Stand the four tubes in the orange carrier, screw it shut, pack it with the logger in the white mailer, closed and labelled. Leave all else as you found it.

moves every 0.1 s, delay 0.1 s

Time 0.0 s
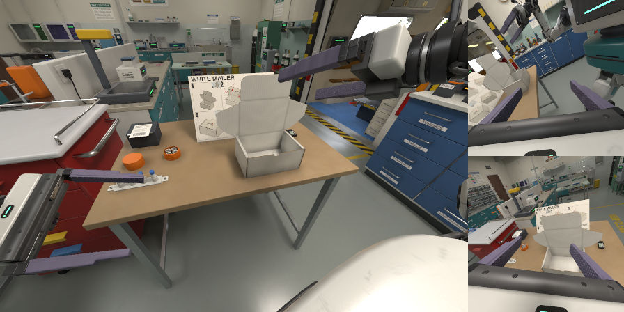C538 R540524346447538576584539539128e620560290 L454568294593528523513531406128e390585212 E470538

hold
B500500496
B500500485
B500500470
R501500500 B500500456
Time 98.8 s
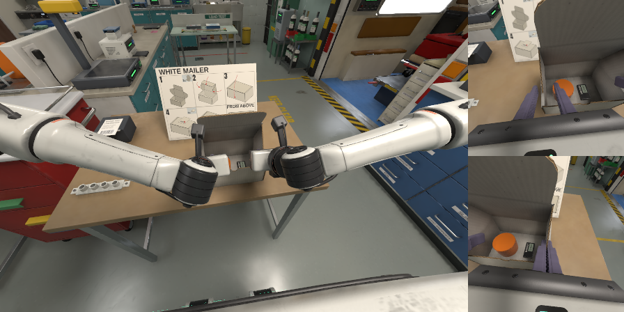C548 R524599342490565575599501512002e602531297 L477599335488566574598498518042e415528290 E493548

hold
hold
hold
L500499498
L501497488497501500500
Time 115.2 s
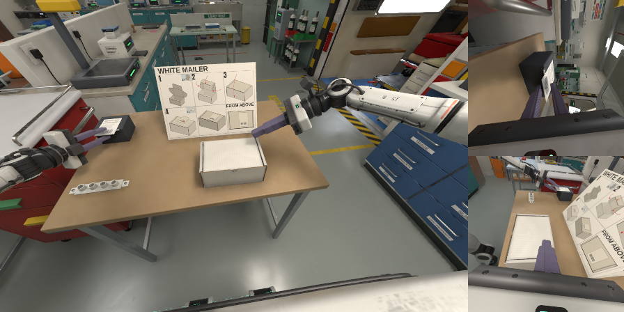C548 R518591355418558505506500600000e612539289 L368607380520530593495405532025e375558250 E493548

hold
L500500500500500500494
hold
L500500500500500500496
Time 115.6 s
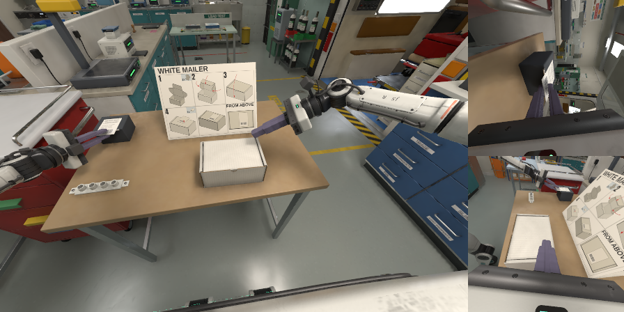C548 R518591355418558505506500600000e612539289 L368607380520530593495405532012e375558250 E493548

hold
L500500500500500500497
hold
L500508499498500500500
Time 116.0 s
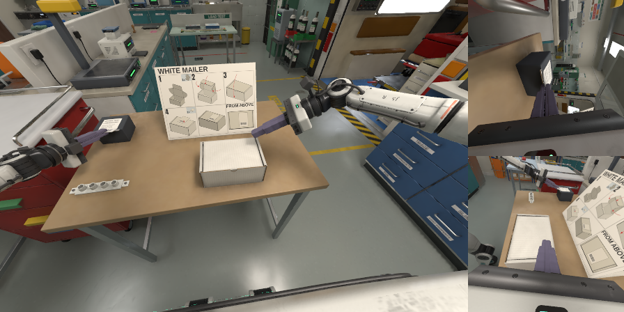C548 R518590356418557505506500600000e612539289 L368605380520529594495405531001e375558250 E493548

hold
hold
hold
hold
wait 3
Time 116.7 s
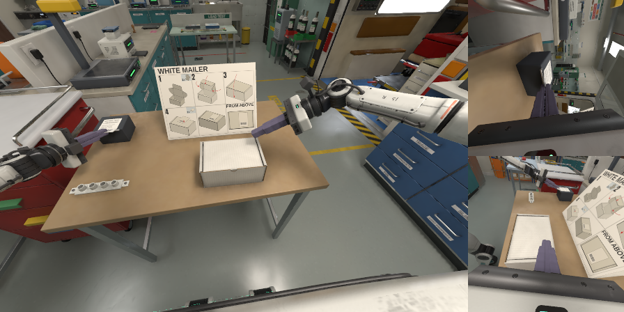C548 R518590356418558505506500600000e612539289 L368606380520529594495405530001e375558250 E493548

hold
hold
hold
hold
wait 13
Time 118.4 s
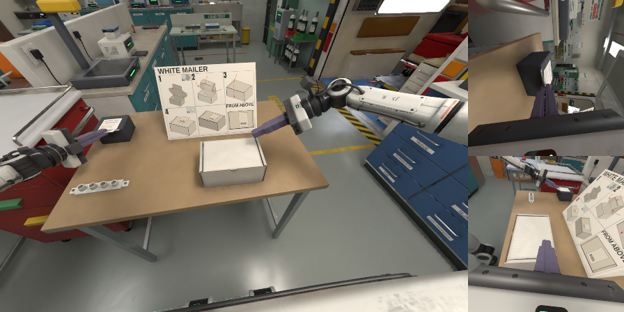C548 R518590356418558505506500600000e612539289 L368606380520529594495405530001e375558250 E493548

hold
hold
hold
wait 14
L500502500
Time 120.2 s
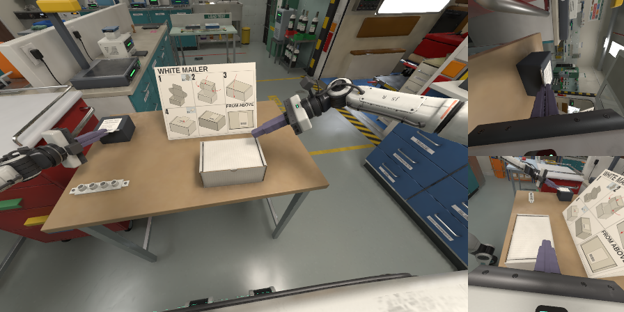C548 R518590356418558505506500600000e612539289 L368606380520529594495405530001e375558250 E493548

L499495500
L499484501
L499473502
L500467502
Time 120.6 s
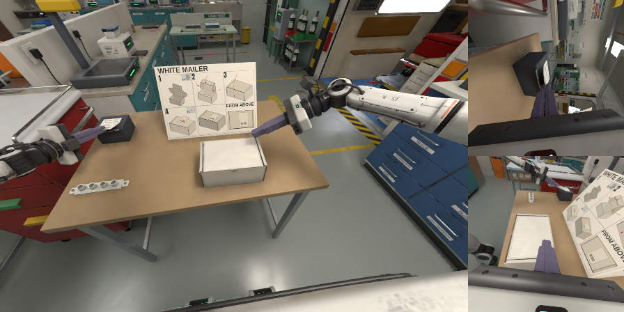C548 R518591355418558505506500600000e612539289 L368601380519530593495405532000e374555249 E493548

L500463502
L506462500
L516464497
L529471494
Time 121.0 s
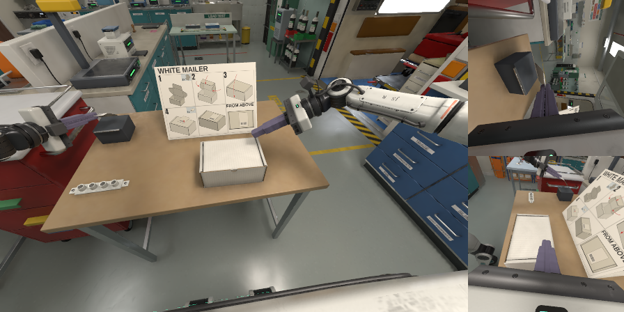C548 R518590355418558505506500600000e612539289 L370585380519531593495405532000e370545247 E493548

L542480491
L549488488500501500500
L551491487
L551494486500501500500
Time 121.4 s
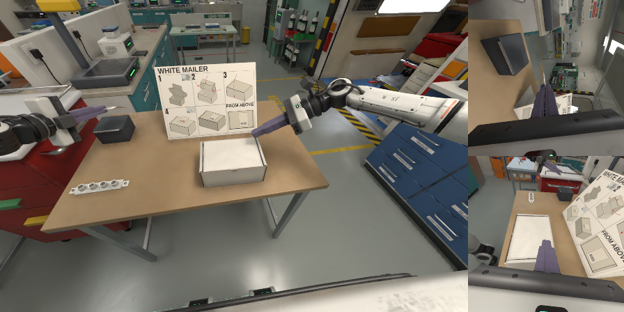C548 R518591355418558505506500600000e612539289 L388577376520531593495405532000e368535242 E493548

L551496486
L551498486
L551498486500502500500
L551499485
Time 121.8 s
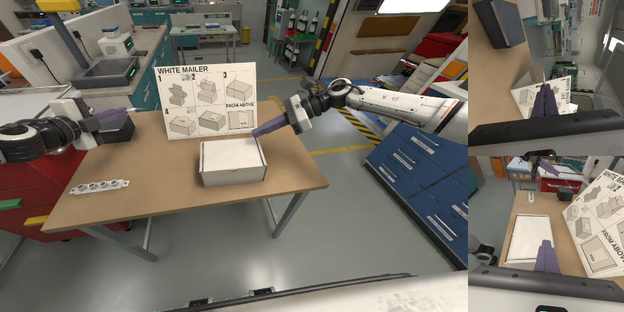C548 R518591355418558505506500600000e612539289 L410575370520530593495405532000e368528242 E493548

L550500485
L551501485
L551502486499501500500
L550502486
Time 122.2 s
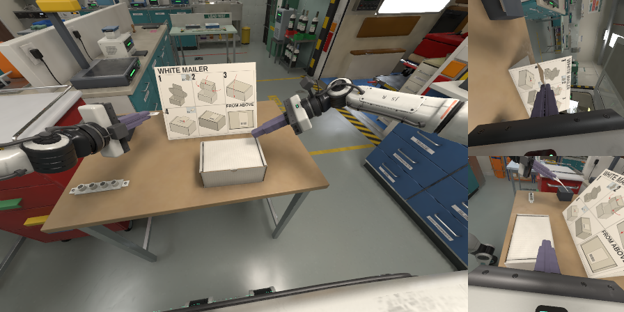C548 R518591355418558505506500600000e612539289 L432575363521530593496405532000e371526248 E493548

L550502485
L551502485e520498532
L550502486e525498535
L550504486e528500536
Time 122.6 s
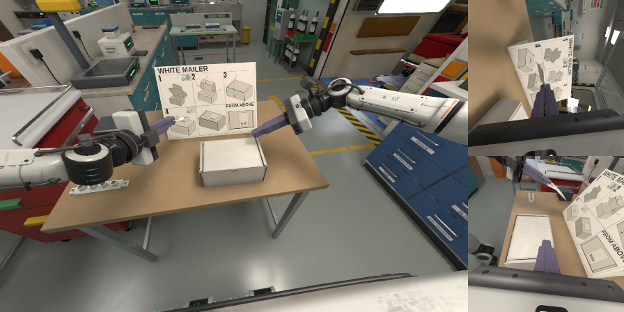C548 R518590355418558505506500600000e612539289 L454576356522531593496406533000e377524260 E493548

L550504485e531503536
L550505485e536506536
L550506485e541509535
L550508485501501500500e542510532
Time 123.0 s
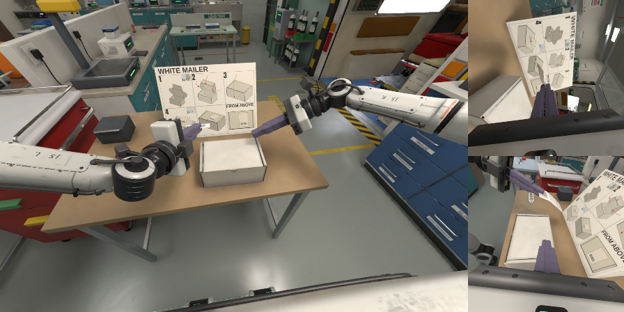C548 R518591355418558505506500600000e612539289 L476578349522531593496406533000e391526276 E493548

L549508485e546511529
L549509484500501500500
L549512483
L537510487
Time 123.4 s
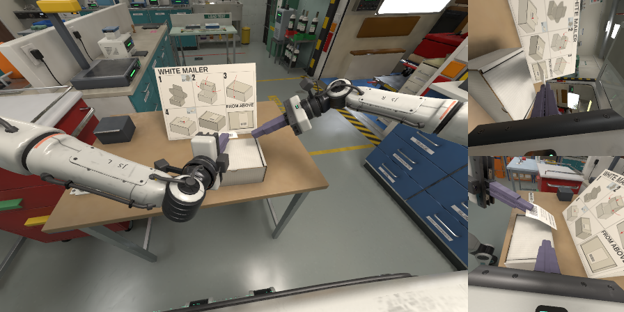C548 R518591355418558505506500600000e612540289 L498583342523531592496405532000e411531288 E493548

L519505494
L506501498
hold
hold
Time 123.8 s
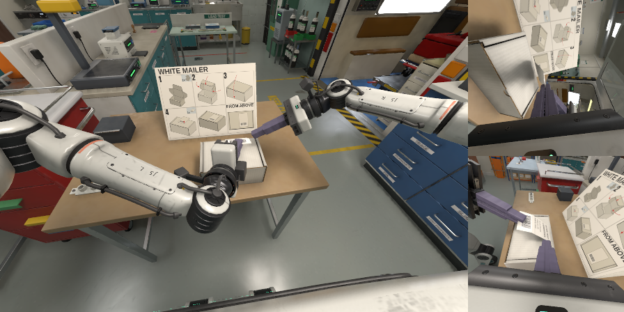C548 R518591355418558505506500600000e612540289 L505584339523531592496405532000e422536292 E493548

hold
L501503500
L503507499e504501502
L503509499
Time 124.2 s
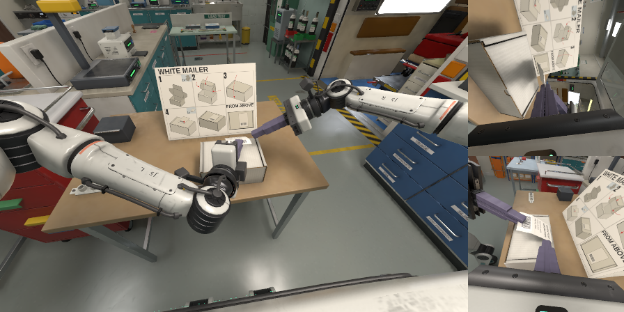C548 R518591355418558505506500600000e612539289 L506585339523531592496405532000e422536292 E493548

R499500500 L501509500
R489502500 L499509500
R478507500 L500510499
R471510501500499500500 L500511498
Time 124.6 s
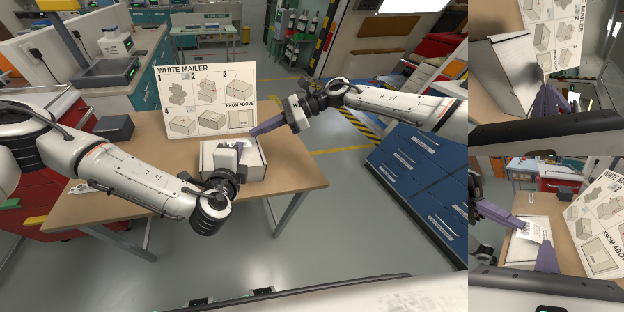C548 R515590356418558505506500600000e611539290 L506588339523531592496405532000e423537292 E493548

R470511501 L501511497
R479513501 L501513495
R490514500 L501514494
R497511500 L501512495
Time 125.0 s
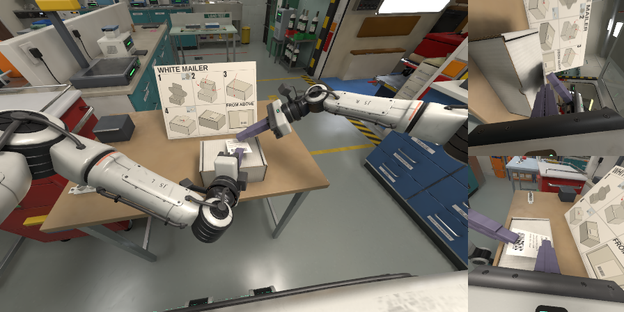C548 R505596356418558504505500600000e605542294 L507593337523531592496405532000e425541292 E493548

R499508500 L500510496
R500505500
hold
L500501500
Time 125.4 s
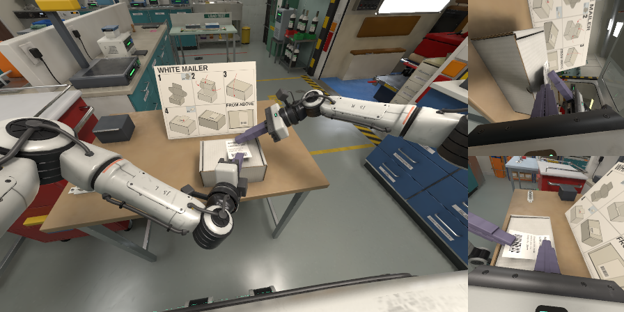C548 R504598356418557505505500600000e604544295 L507596336523531592496405532000e426544292 E493548

hold
L500500500
hold
L500500500500500500512
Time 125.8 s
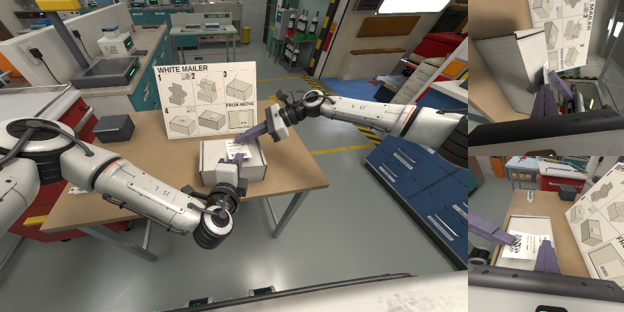C548 R504598356418557505506500600000e604544295 L507597336523531592496405532000e426544292 E493548

hold
hold
hold
hold
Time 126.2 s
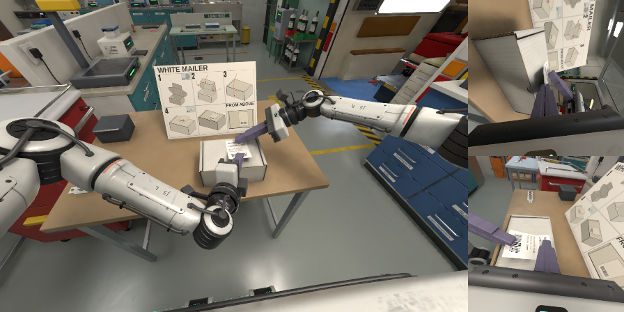C548 R504598356418557505506500600000e604544295 L507597336523531592496405532010e426544292 E493548

hold
L500500498
L501501493e503498501
L502502488
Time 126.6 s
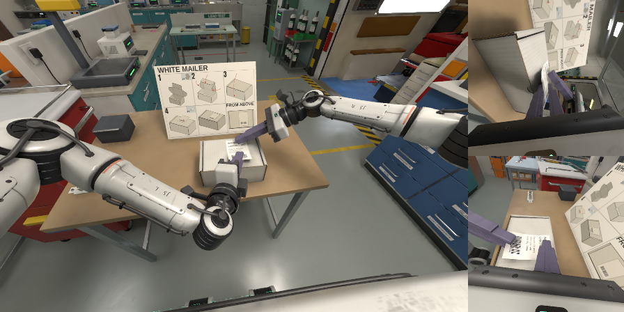C548 R504598356418557505506500600000e604544295 L507597335523531592496405532013e426544292 E493548

L502502485
R501502496 L499500483
R502502489 L495496483
R503501482 L490492484
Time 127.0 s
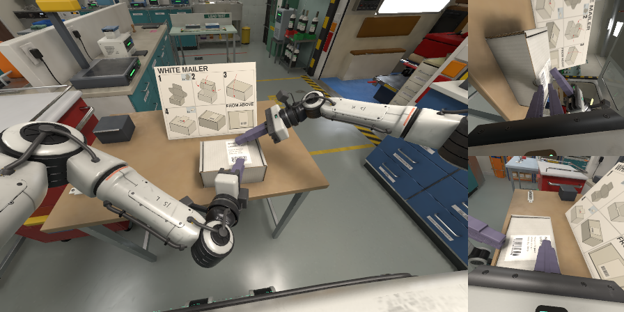C548 R504599355418557505506500600000e605544294 L507597328523531592496405532013e428546292 E493548

R503501478 L485489486
R503501476 L483487488
R504501476 L484488490e489490498
R504501476 L490492493
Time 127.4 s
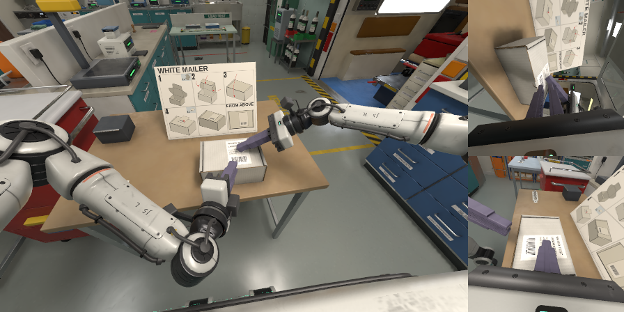C548 R506599345418557505506500600000e611543290 L500593322523531592496405532013e423544292 E493548

R503500476 L496496497
R502499476 L499499500
R503497478e511492490
R503495483
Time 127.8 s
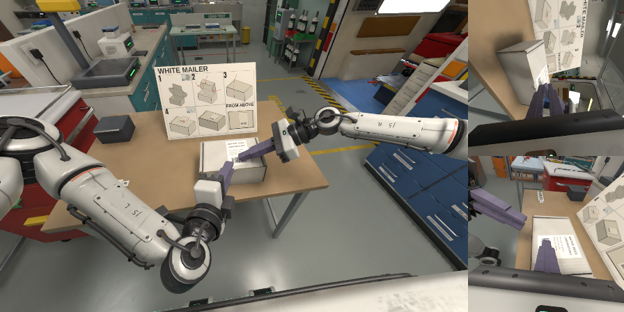C548 R507599335418558505506500600000e616542285 L498591321523531592496405532013e421543291 E493548

R501491492
R500492497
hold
R500499500
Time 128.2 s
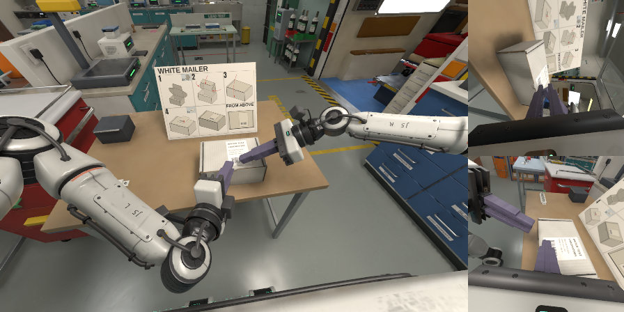C548 R507596332418558505506500600000e619539282 L498591321523531592496405532013e421543291 E493548

hold
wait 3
R500500501
hold
hold
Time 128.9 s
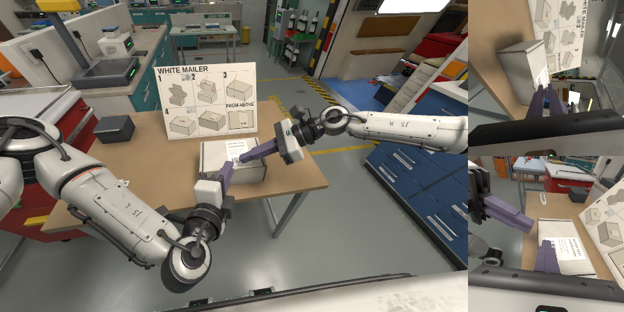C548 R507596332418558505506500600000e619539283 L498591321523531592496405532013e421543291 E493548

hold
R503490498500500500540 L494488504500500500540
R508481495500500500540 L485479510500500500540
R519482490500500500540 L471484520500500500540
R529489484500500500540 L460495528500500499540e449476478
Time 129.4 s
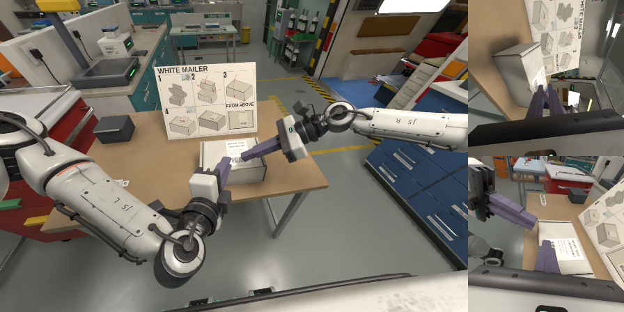C548 R509592331418557505506500600000e620537281 L495587323523531592496405532013e416538290 E493548

R535494481500500500540 L454500532500500500540e449477472
R537496480500499500540 L454501532500500500534e452485468
R537497480500499500523 L454501532e453498463
R534498481 L456501530e460501464
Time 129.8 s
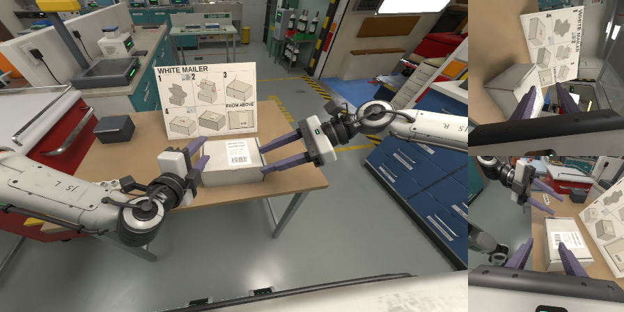C548 R523589323418558505506499600077e630536267 L477586337523531592496405532053e395530279 E493548

R522499488 L471501519
R510499495 L488500508
L497501503
hold
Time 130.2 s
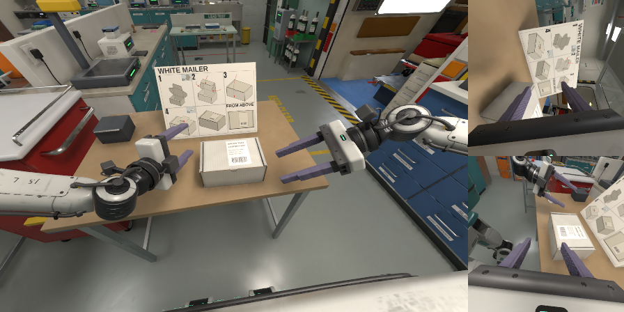C548 R533588318418557505505499600080e634536256 L464586346523531592496405532080e384530269 E493548

hold
hold
hold
hold
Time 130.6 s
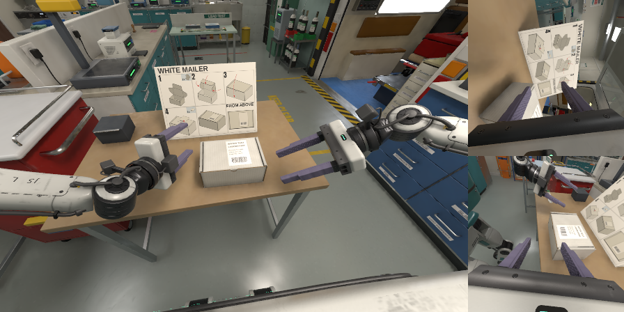C548 R533588318418558505505500600080e634536256 L464586346523531592496405532080e383530268 E493548

hold
hold
hold
hold
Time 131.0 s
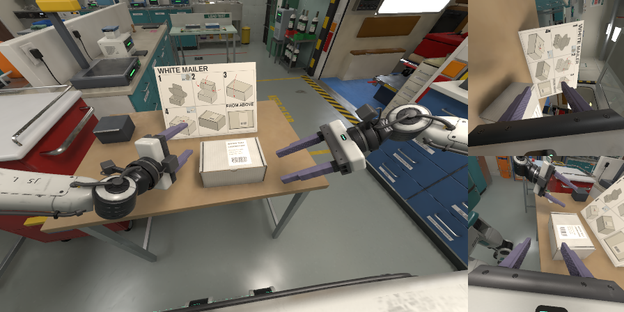C548 R533588318418558504505500600080e634536256 L464586346523531592496406532080e383530268 E493548

done
